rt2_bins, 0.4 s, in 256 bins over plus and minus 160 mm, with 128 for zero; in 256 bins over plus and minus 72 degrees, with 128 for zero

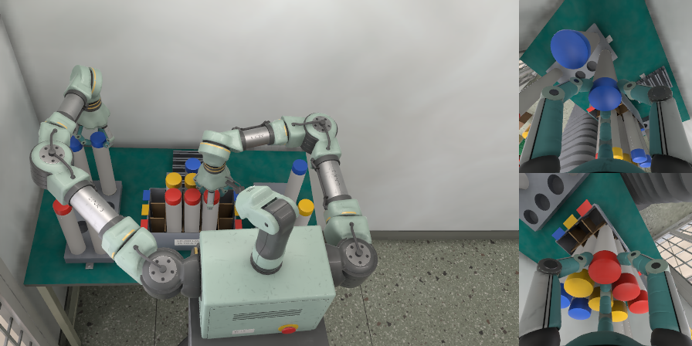R 375 83 1037, 0 0 -100, -33 94 0, 41, tips 0 -29 146, 24 14 146, -25 15 146. L 583 415 1059, 0 0 -100, 98 -18 0, 41, tips 0 28 146, 25 -14 146, -25 -15 146. Base. Camera -426 190 2264, 57 -17 -80, -12 -99 12

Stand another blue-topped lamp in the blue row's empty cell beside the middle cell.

0 128 128 128 128 128 128 207 128 116 134 142 136 137 113 137 137 123 113 199 128 128 128 207 128 128 128 128 128 128 128 128 128 128 128 128
